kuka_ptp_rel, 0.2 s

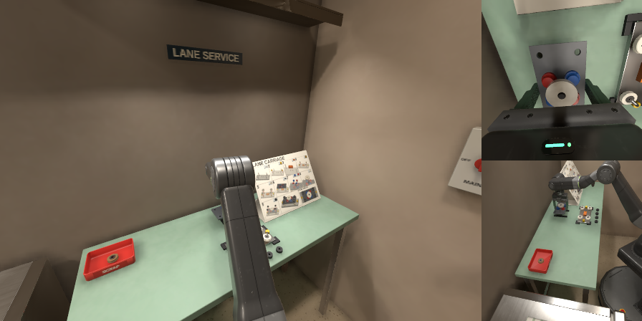R joints -33 53 48 0 79 75, 647 306 59, 0 0 -100, -67 -74 0, 87. Torso joints 344. Base. Camera -78 29 606, 90 27 -35, 29 -96 0

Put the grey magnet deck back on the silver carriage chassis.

PTP_REL {A1 0.44, A2 -3.05, A3 3.29, A4 0.01, A5 -0.25, A6 -0.44}
GRIP(77.3)
